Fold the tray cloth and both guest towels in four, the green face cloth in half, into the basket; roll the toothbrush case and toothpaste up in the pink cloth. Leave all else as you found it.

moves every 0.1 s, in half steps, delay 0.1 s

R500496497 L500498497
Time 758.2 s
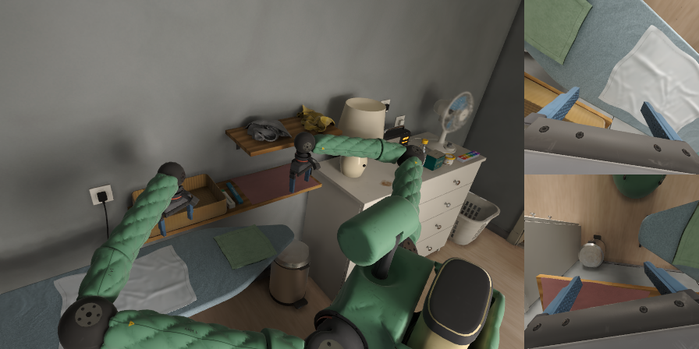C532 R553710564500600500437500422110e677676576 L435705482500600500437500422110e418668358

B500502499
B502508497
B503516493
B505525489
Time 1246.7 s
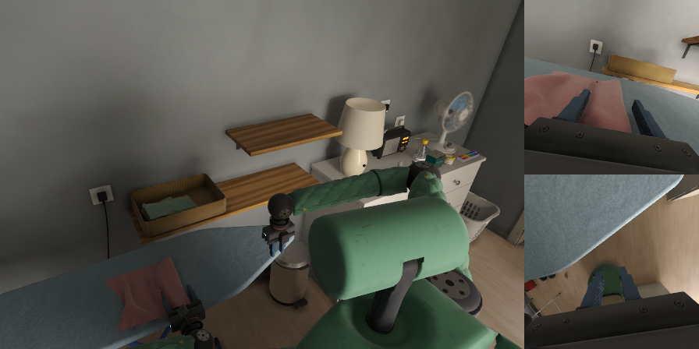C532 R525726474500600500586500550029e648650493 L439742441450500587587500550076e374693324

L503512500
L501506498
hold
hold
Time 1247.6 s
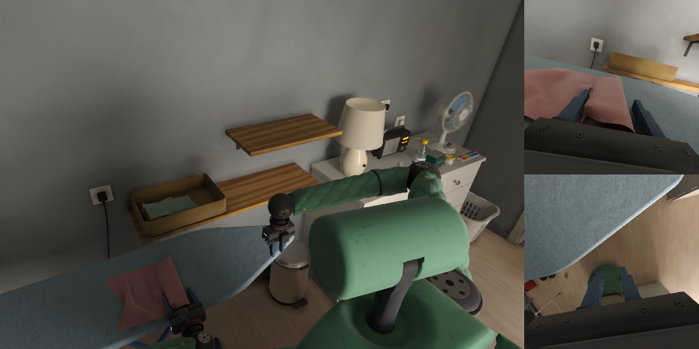C532 R525726474500600500586500550029e648650493 L439745441449500586586501551075e374694325

L501498498501502498496
hold
L501498498500500500496
hold
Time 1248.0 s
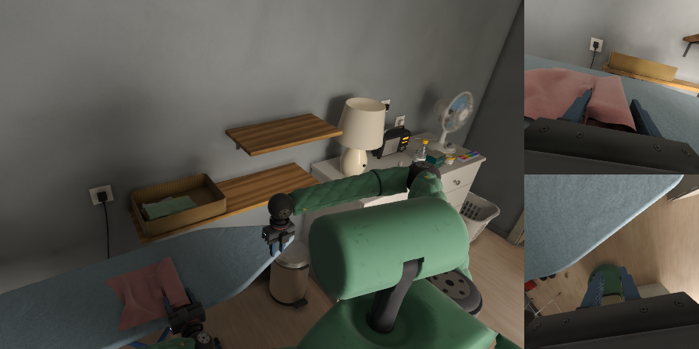C532 R525726474500600500586500550029e648650493 L439745441450500586586500550064e374694324

L501498498500500500496
hold
L502500497500500500496
hold
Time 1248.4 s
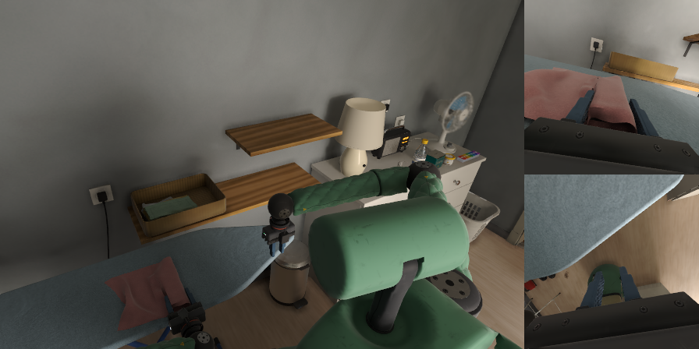C532 R525726474500600500586500550029e648650493 L439745441450500586586500550061e374694324

L501500498500500500496
hold
hold
hold
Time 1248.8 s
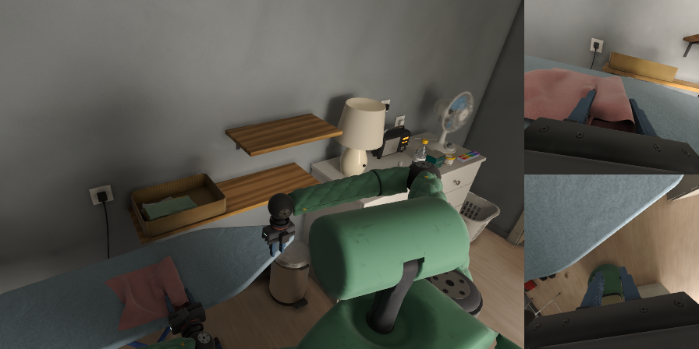C532 R525726474500600500586500550029e648650493 L439745441449500586586500551057e374695324

L501498498501500496496
L501496498502500494500
L500494497506502489500
L500492497510502485500
L498490496511500480500
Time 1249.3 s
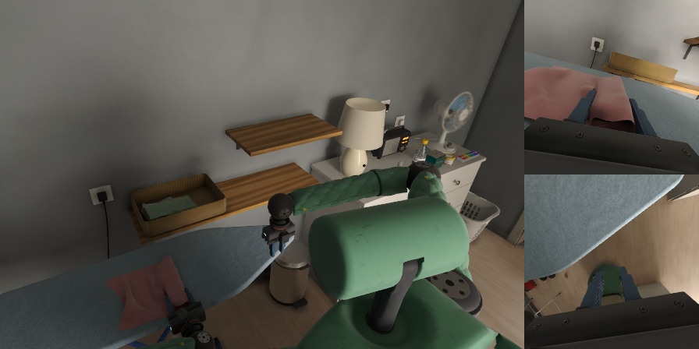C532 R525726475500600500586500550029e648650493 L439744441450500586586495550057e374695323

L498488496512500479500e499500494
L498488496513500480500e499500494
L498486496515500478500e501504493
L498488496513500477500e500506490
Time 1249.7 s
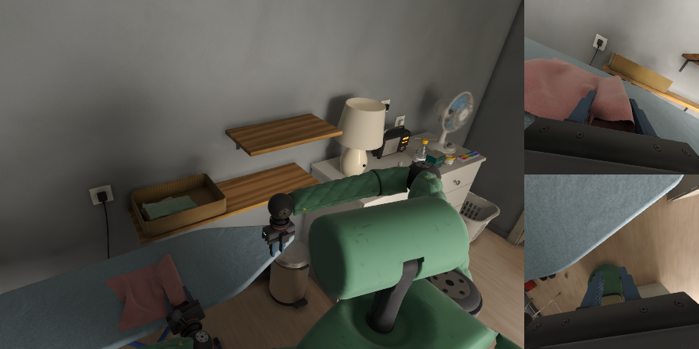C532 R525726474500600500586500550029e648650493 L438742441450501586584476549057e374695320

L497488495513500477500e500504490
L497488495515500478500
L495488496513500480500
L495488496513500480500
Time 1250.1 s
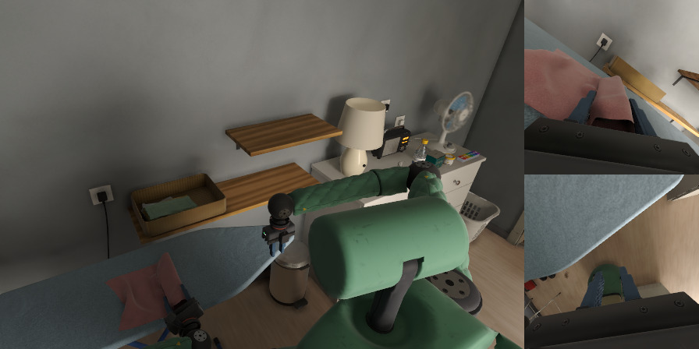C532 R525726474500600500586500550029e648650493 L437741440450501586579459546057e374696317

L497488495515500478500
L497490495515500478500
L497492495513500477500
L495490496512500479500e499500494
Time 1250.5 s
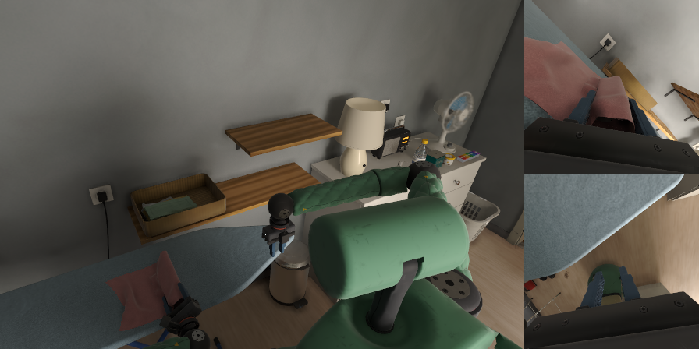C532 R525726474500600500586500550029e648650493 L436739439450500587570441540057e374697313

L495492496513500480500e498498496
L497492495515500478500
L497492495512500479496
L495494493511500480500
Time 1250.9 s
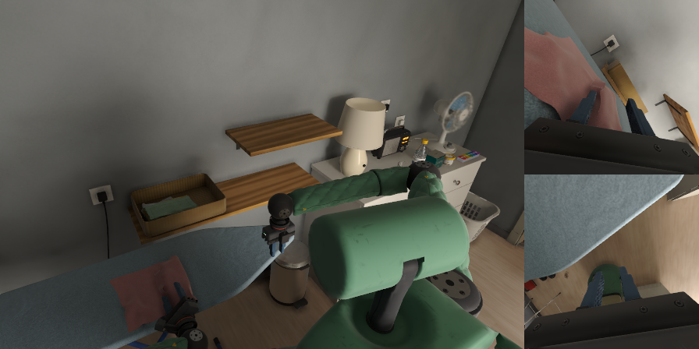C532 R525726474500600500586500550029e648650493 L435737439450500587560428535053e374697311

L495496496507500488500
L500496497502500497496
L503496500500500500500
L503498500500500500496
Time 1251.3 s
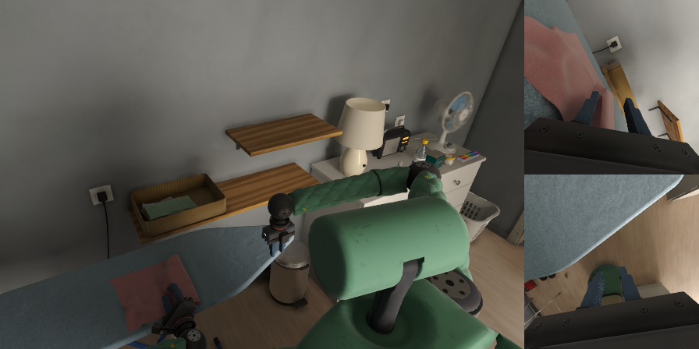C532 R525726474500600500586500550029e648650493 L434737438450500587553421531045e374698309

hold
L501496498500500500496
hold
L501498498500500500496
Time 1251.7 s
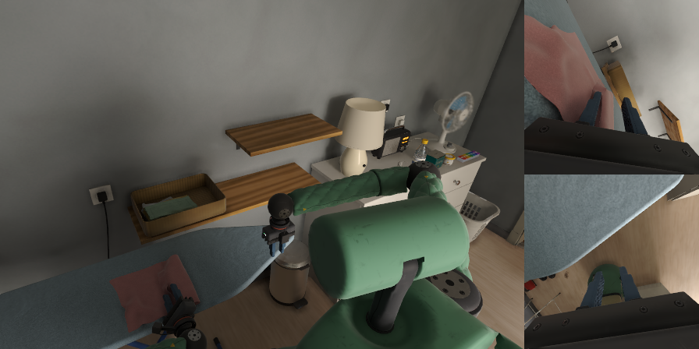C532 R525726474500600500586500550029e648650493 L434737438450500587552421531037e374698309

L501498498
L501498498500500500496
hold
L501496498500500500496
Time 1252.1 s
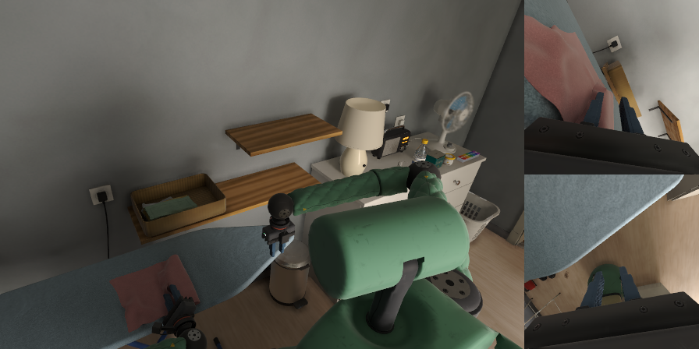C532 R525726474500600500586500550029e648650493 L434737438450501587552421531029e374698309

hold
L501496498502500501496
hold
L501498498500500500496
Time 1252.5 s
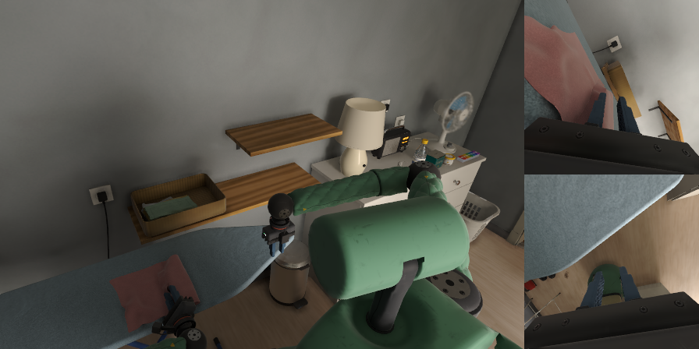C532 R525726474500600500586500550029e648650493 L434737438450500587553421531021e374698309

hold
L501498498500500500496
hold
L501498498500500500497
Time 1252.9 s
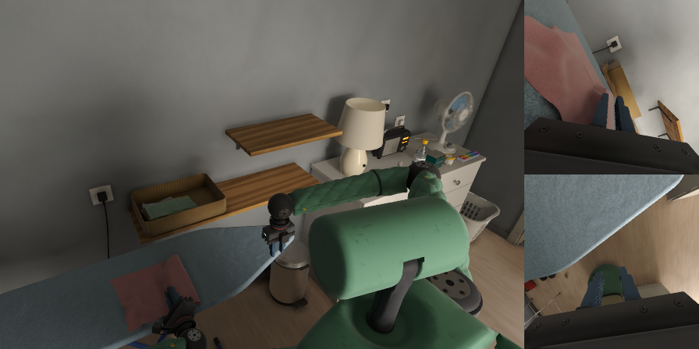C532 R525726474500600500586500550029e648650493 L434737438450500587553421531013e374698309

hold
L501496498500500500497
hold
L502498497500500500520
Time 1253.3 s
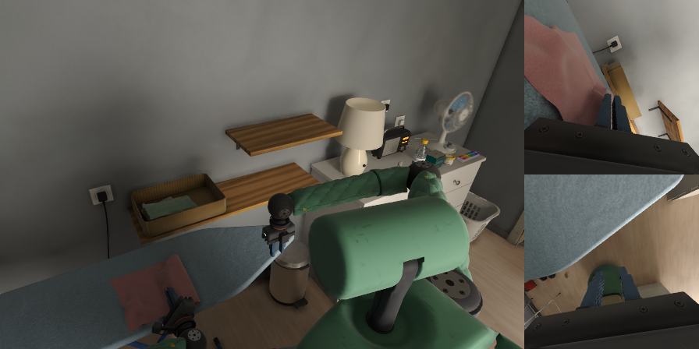C532 R525726474500600500586500550029e648650493 L434737438450500587552421531005e374698309

L502496497
L501494498500500500521
L498488499
L498480496500500500503
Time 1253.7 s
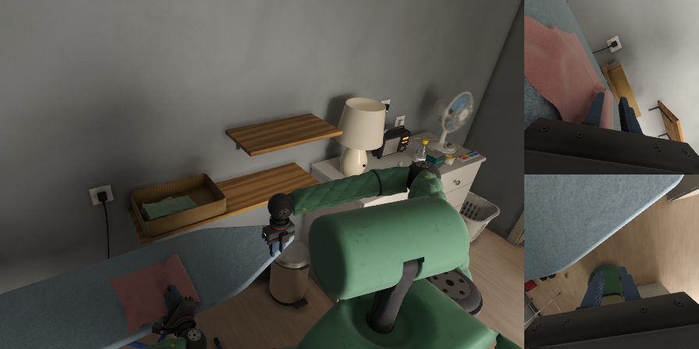C532 R525726474500600500586500550029e648650493 L434737438450501587552421531027e374698309

L497476495
L497474498497502500506
L498474499492504501500
L500476500486506499506
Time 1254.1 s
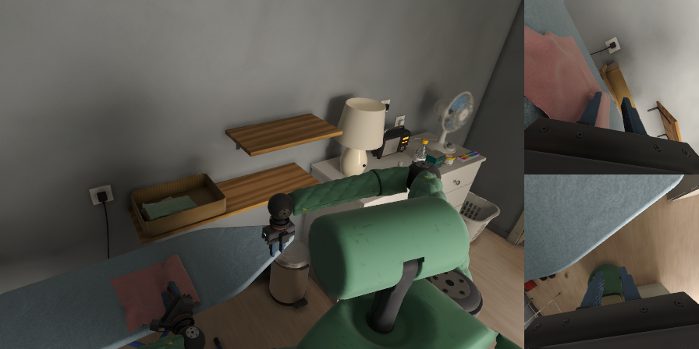C532 R525726474500600500586500550029e648650493 L433732438451502587553421532036e373694306

L500482503478510498500
L502482507476512498507e486454499
L502482507473512499500
L502484507471512498507
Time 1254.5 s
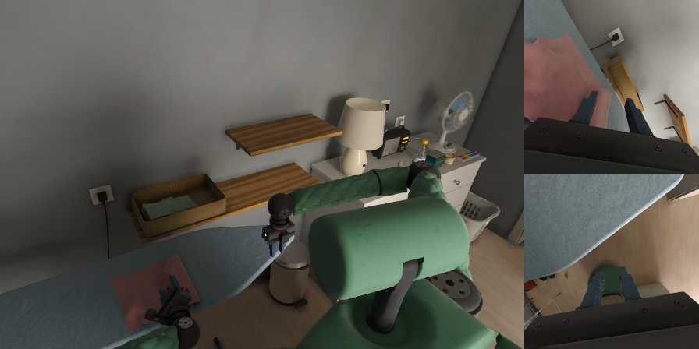C532 R525726474500600500586499550029e648650493 L433728439457517589555426540049e370685305

L503484505471514498500
L505484504471514498506
L505486504470512499500
L505488507470512499505
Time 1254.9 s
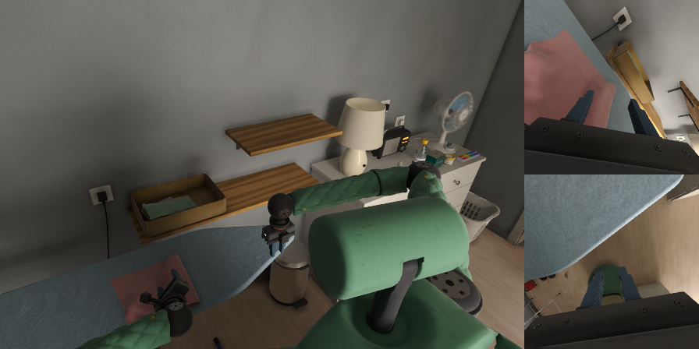C532 R525726474500600500586499550029e648650493 L433726440465534587557434549062e368678304

L504492508471514498500
L505496509471514498506
L505498509471512498500e495454532
L507500511471512498505e497460536
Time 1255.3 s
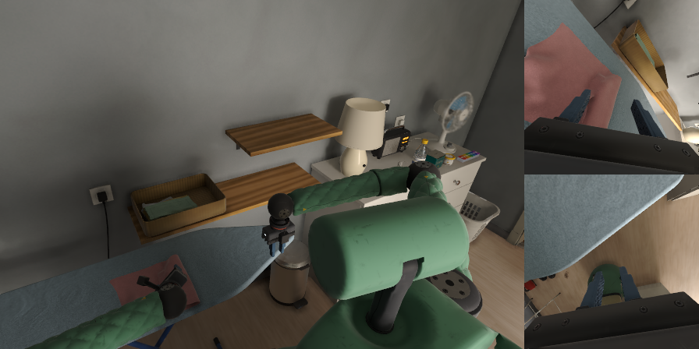C532 R525726474500600500586499550029e648650493 L434724442474553581562445556073e367669306

L507498511471512498500e497460536
L505498509470512496505e499462537
L505498509468514498500
L507500508470514499505
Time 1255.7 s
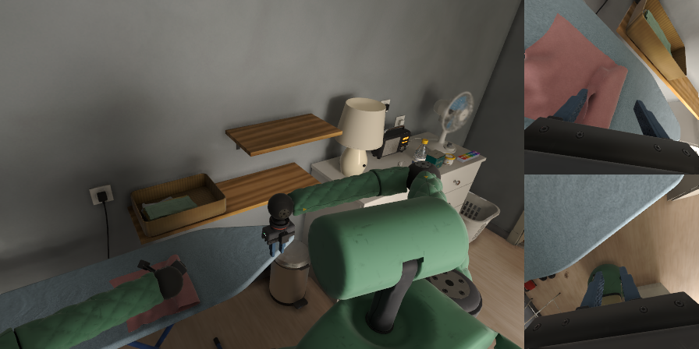C532 R525726474500600500586499550029e648650493 L435725445482570569566457561083e366660312

L505500507471512498500
L505498507471512498506
L507498508471512498500
L505498507471512498504
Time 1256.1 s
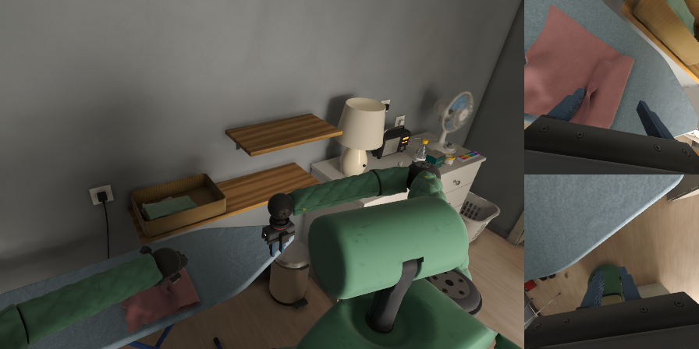C532 R525726474500600500586499550029e648650493 L436725447489583554572469562094e366653319

L506504505471514498500
L506508505471514498504
L506514505471512498500
L505518507473512499504
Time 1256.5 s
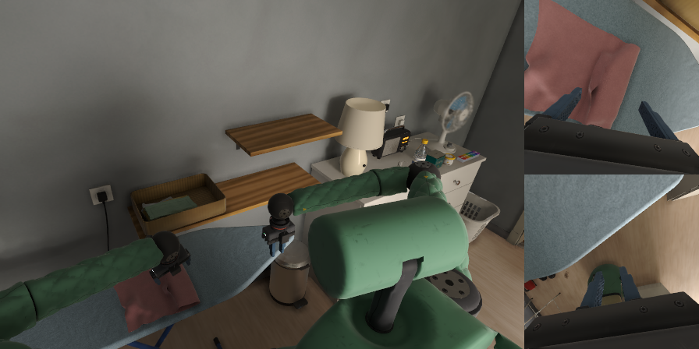C532 R525726474500600500586499550029e648650493 L437727449496594533578483560102e368647331

L505522504473512499500e515494561
L505522504471512498504e515492561
L505520504471512498500e519502563
L505516504474512500500e516502556
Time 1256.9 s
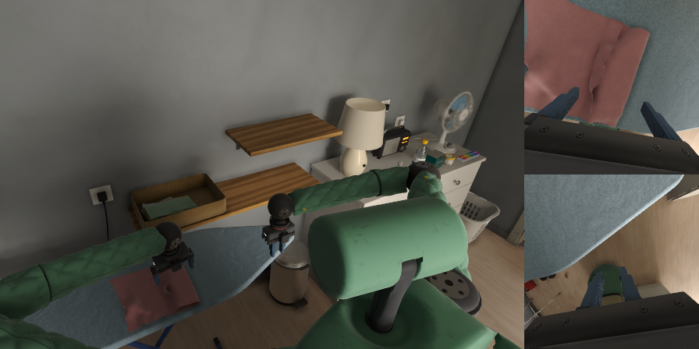C532 R525726474500600500586499550029e648650493 L437732450499599515583492556110e370646339

L503516500480508499500
L500504500490504500500
L501504496496502499500
L501498496
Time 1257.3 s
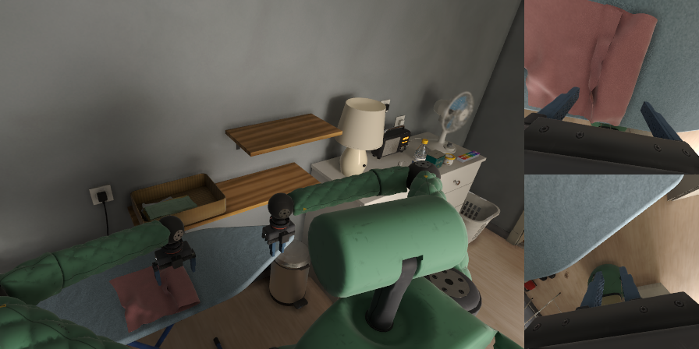C532 R526726475500600500586500550029e648650493 L438735451500600501586499551110e373645347

hold
hold
hold
L498502499
L497514498
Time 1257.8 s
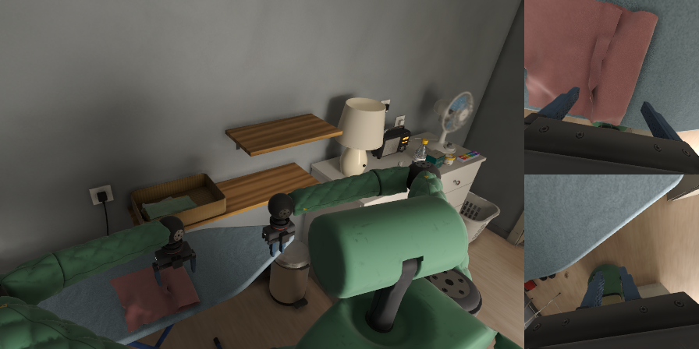C532 R526726474500600500586500550029e649650492 L438735451501600500586500551110e373646347

L497524495500500503500
L497528495
L497528498
L498524499
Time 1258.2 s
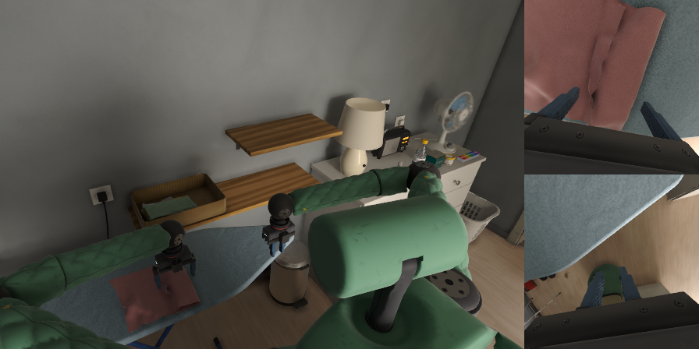C532 R526726475500600500586500550029e649650492 L437740450499600500586501551110e373648348

L500522497
L500518497
L500516497
L501510498
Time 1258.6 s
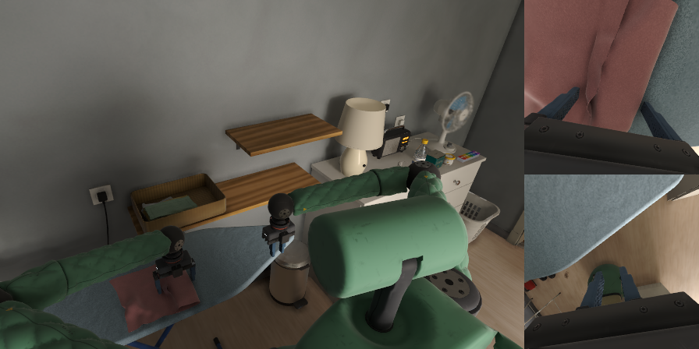C532 R526726475500600500586500550029e649650492 L437746450499600500586501551110e373651348

L501502498500500500497
L503498500
L506498502500500500497
L507498501
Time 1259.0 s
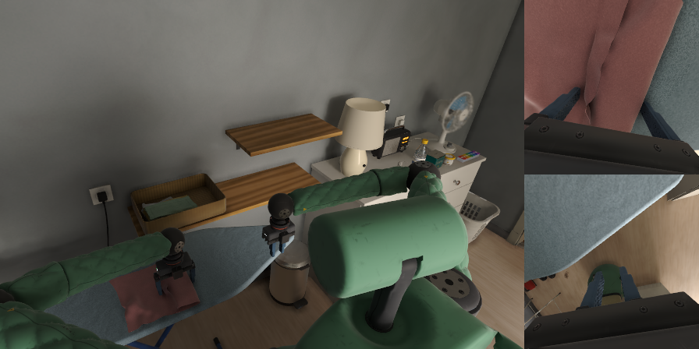C532 R526726474500600500586500550029e649650492 L437747450499600500586501551107e373652349

L507496501500500500497e506498518
L507496501
L508496503500502500497
L506498502
